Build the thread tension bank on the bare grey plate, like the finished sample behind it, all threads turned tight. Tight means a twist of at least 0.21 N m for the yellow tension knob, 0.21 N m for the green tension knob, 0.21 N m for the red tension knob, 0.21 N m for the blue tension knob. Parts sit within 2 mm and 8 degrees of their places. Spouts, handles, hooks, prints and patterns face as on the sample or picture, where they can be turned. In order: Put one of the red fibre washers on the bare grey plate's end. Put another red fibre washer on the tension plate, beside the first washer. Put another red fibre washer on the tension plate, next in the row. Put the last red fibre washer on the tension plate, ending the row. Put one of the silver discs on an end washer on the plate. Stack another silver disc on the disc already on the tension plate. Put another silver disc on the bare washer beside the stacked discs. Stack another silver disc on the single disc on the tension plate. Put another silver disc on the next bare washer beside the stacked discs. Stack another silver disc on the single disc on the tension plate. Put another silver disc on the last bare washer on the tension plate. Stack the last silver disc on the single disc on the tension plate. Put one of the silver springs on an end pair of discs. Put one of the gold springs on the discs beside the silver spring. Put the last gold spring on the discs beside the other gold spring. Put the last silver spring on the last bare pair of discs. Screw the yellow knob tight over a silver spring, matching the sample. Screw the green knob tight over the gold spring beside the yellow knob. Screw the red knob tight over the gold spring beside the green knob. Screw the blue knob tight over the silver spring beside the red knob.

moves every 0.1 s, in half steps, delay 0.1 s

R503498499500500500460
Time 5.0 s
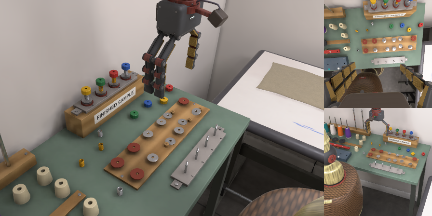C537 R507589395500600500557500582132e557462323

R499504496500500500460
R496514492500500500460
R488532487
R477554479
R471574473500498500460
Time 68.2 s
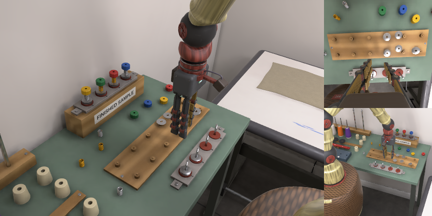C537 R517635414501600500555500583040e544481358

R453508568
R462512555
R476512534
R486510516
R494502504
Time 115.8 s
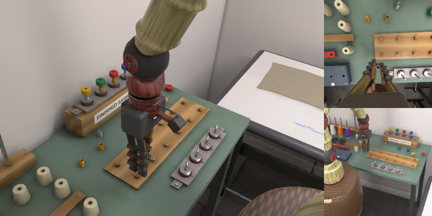C537 R494633374500600499555501583011e535476336

R591498538
R585500536
R572502529
R558504522
R540504514
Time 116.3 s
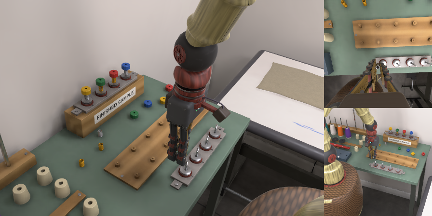C537 R516634384499600499555501583011e545474340

R525504509
R511502504
R504500499
hold
hold
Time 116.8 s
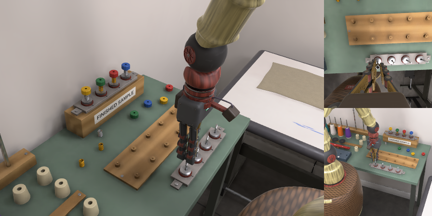C537 R520635386500600500555500583011e547475341

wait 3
R501498498
hold
hold
R501502498
R501506498
R501510498
R501514498
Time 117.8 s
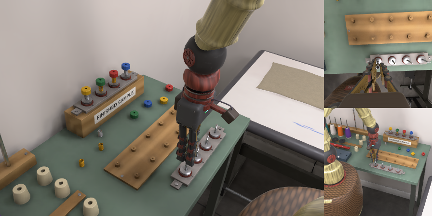C537 R520636385501600500555500583011e547475342

R501524498
R500534500
R503530499501500503500
R503518499
hold
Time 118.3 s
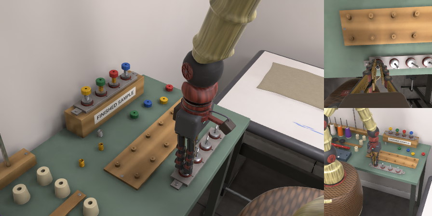C537 R520644386500600500555500583011e544480348

hold
R501498498500500500515
hold
hold
hold
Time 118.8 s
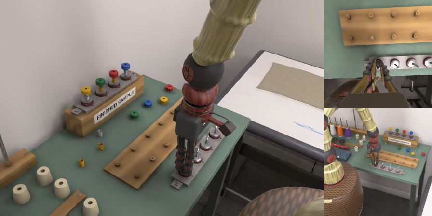C537 R520644386500600500555500583013e543480348

hold
hold
hold
hold
R501486498
R501472498
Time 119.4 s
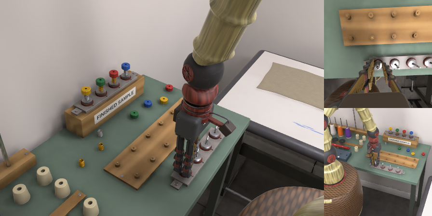C537 R520644385500600500555500583026e543480348

R492456499
R476450502
R448462503
R422480505
R405492505
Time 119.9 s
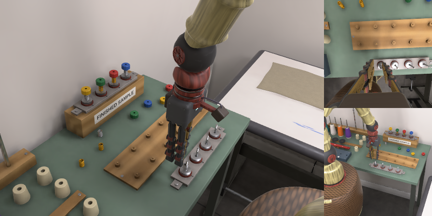C537 R512634386500600501555500583026e544476342

R399498505
R397498504
R397500504
R399500505
R399500505
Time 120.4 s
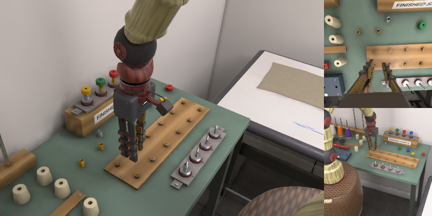C537 R483635387501600500555499583026e530480344

R399502505
R401506506
R416510505
R435514503
R459512503
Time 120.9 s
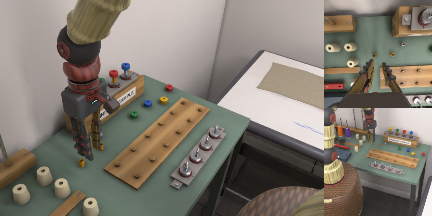C537 R456637388501600500555500583026e513489347

R478508503
R495504502
hold
hold
hold
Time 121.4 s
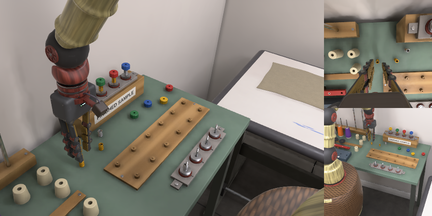C537 R453639389500600500555500583026e511491348

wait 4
R502496501
hold
hold
hold
R502510501
R501524498
R501538498
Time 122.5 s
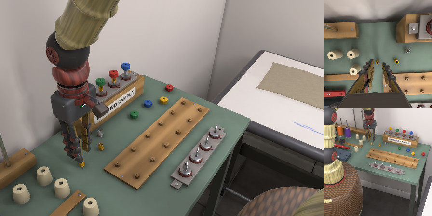C537 R452642389500600500555500583026e509493349

R501542498
R503532499500500500500
R503516499
R502504501
hold
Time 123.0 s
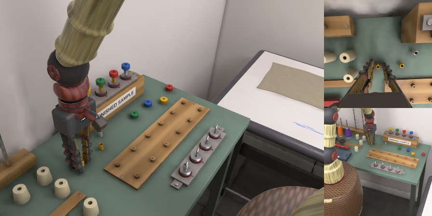C537 R452650389500600500555500583026e506498351

hold
R504496501500500500482
hold
R503496499
hold
hold
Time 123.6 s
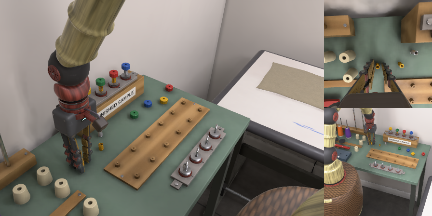C537 R452650389500600500555500583018e506498351

hold
hold
hold
R502498501500500500497
R502498501500500500497
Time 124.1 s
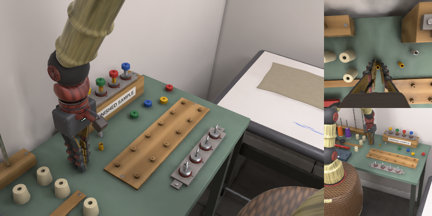C537 R452650389500600500555500583011e506498351

R502498501500500500497
R502498501500500500497
R503498499500500500504
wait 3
R504484501
R504468501
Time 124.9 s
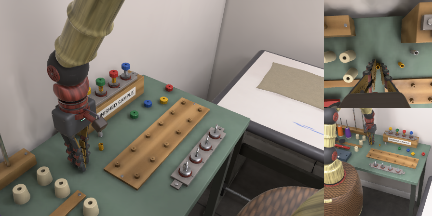C537 R452650389500600500555500583011e506498351

R504446501
R511432500
R533436503
R557452507
R583472512
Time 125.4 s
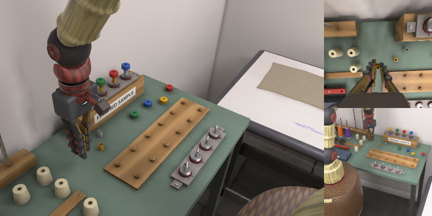C537 R455636389500600501555500583011e513489347

R599488513
R608496512
R611498511
R608498512
R608498512
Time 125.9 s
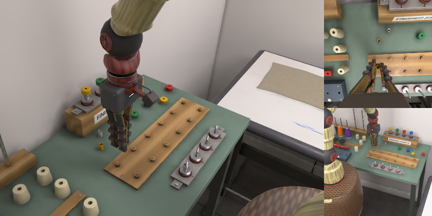C537 R481633392499600500555500583011e528481347

R609498510
R608498512
R608496512
R604498511
R590502510
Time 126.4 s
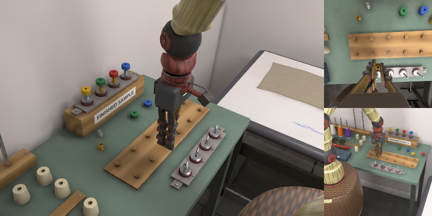C537 R511633396499600500555501583011e543477347

R573504509
R551504505
R528502504
R513500500
hold
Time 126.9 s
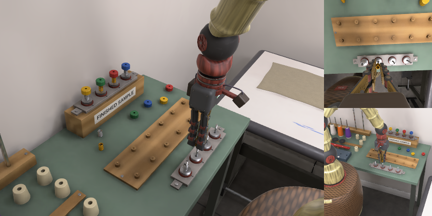C537 R528635398500600500555500583011e550476348

hold
hold
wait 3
R499498496
hold
R501496498
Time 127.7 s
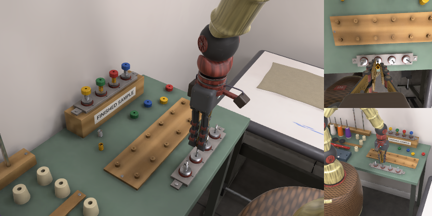C537 R528635398500600500555500583011e550476348

hold
hold
R501502498
R501508498
R501512498
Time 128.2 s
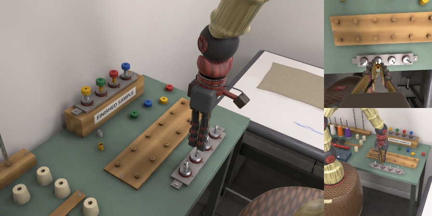C537 R528635398500600500555500583011e550477348

R501514498
R501524498
R501534498
R501528498
R503516499
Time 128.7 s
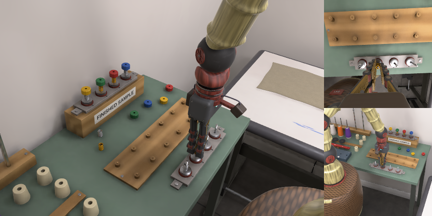C537 R528643398500600500555500583011e548480353

R503506497
hold
hold
R501498498500500500515
hold
hold
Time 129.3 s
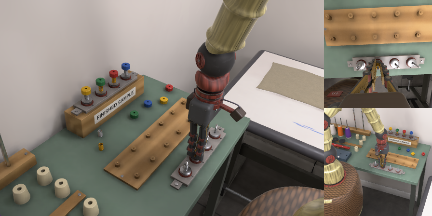C537 R529644398500600500555500583011e548482355

hold
hold
hold
hold
hold
R501484498
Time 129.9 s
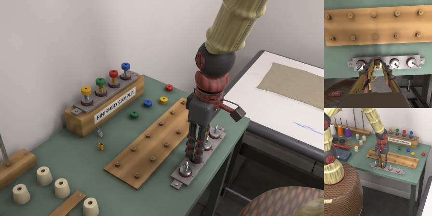C537 R529644398500600500555500583026e548482355

R498472499
R490458499
R477452498
R450460504
R426478506
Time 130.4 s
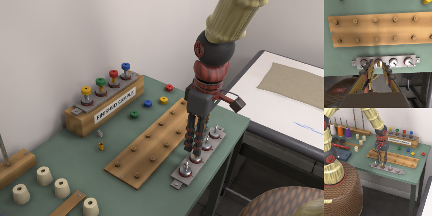C537 R526637398500600500555500583026e549478349

R408494508
R399498509
R398500507
R400498508
R399498510
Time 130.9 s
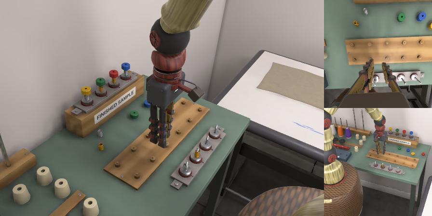C537 R501634401501600500555499583026e537480351

R399500510
R399502510
R402506508
R420512506
R437514506
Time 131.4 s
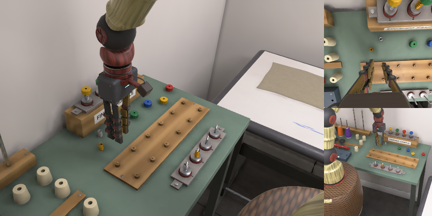C537 R473636403501600500555499583026e522487354

R460512505
R478508501
R494504500
hold
hold
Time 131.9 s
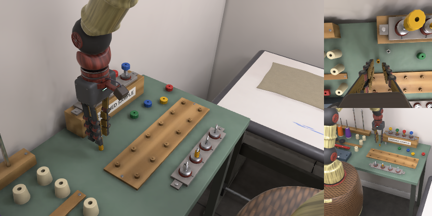C537 R462639404501600500555500583026e515492356

R502496501
hold
hold
hold
R502496501
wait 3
R502510501
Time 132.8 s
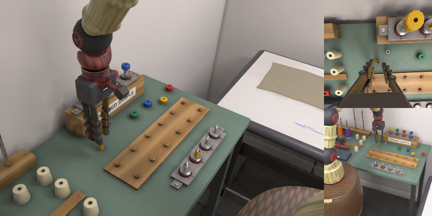C537 R462639404500600500555500583026e515492356

R502524501
R503538499
R503542499
R503532499
R502516501
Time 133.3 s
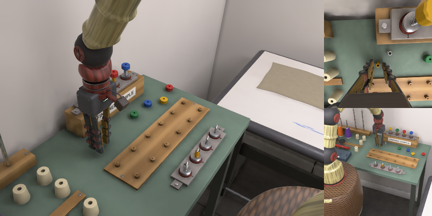C537 R462648405501600500555500583026e512497359

R503504499
hold
hold
R502498501500500500482
hold
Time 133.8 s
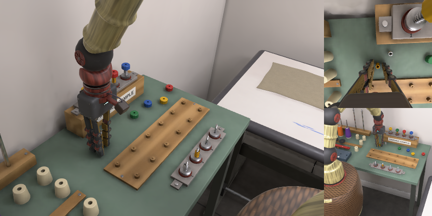C537 R462649405500600500555500583026e512499360

hold
hold
hold
hold
hold
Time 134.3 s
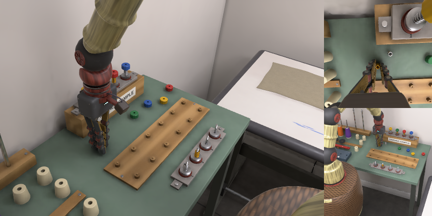C537 R462650405500600500555500583011e511499360

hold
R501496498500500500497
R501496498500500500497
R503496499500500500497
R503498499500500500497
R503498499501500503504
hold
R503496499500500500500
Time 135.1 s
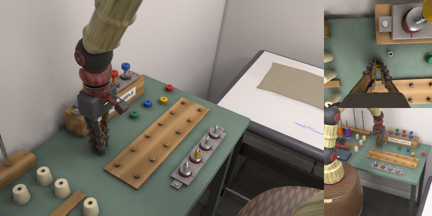C537 R462650405500600500555500583011e512499360

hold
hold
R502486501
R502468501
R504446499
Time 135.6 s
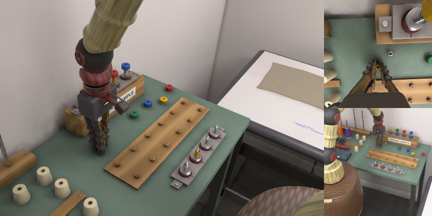C537 R462649405500600500555500583011e512498359

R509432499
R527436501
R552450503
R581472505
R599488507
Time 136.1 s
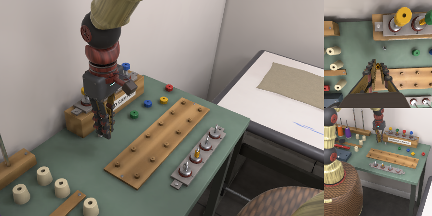C537 R468634405499600501555500583012e520488354

R606496505
R606496507
R608498506
R607498508
R606498507
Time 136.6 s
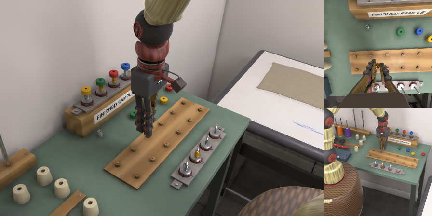C537 R499633408499600500555501583011e538481354

R606498505
R606498505
R602498506
R589500506
R573504504
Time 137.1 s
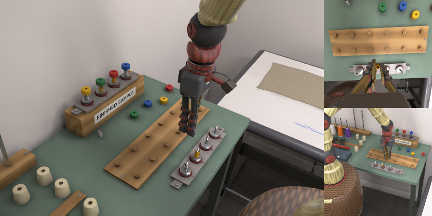C537 R525633410499600500555501583011e549478353

R548504502
R527504501
R511500500
hold
hold
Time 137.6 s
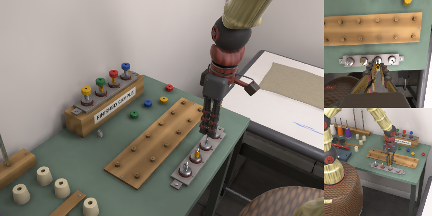C537 R537635411500600500555500583011e554478354

R501498496
hold
R503502499
R501506498
R501510498
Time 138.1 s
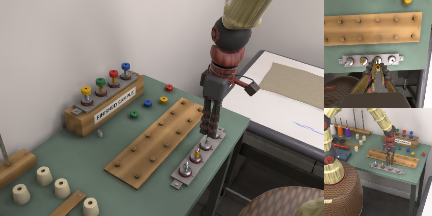C537 R537635411500600500555500583011e554479355

R501514498
R501524498
R501534498
R501530498
R501518496
